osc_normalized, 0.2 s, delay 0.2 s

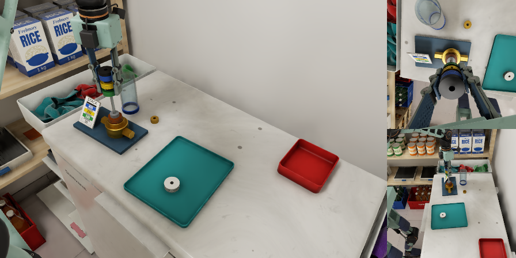R 453 320 182, 0 -1 -100, 46 -89 1, 36. Base. Camera 97 -269 605, 58 48 -66, 65 -76 3

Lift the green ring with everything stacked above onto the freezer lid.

[-0.142, -0.189, -0.097, 0.000, 0.000, 0.000, 0.62, 0.000, 0.000, 0.000]
